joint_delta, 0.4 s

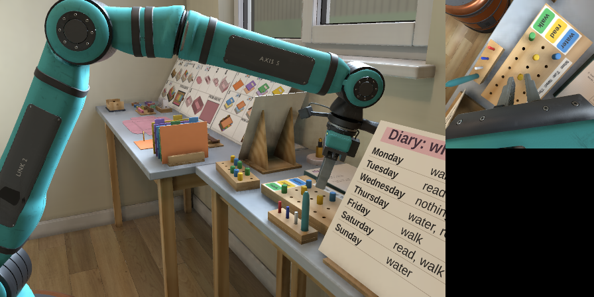R joints 36 22 84 5 89 17, 680 -427 81, -17 22 -96, 81 59 0, 21. Camera -9 -943 404, 60 75 -28, 78 -62 -2

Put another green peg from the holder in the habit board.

R451454546513498539500
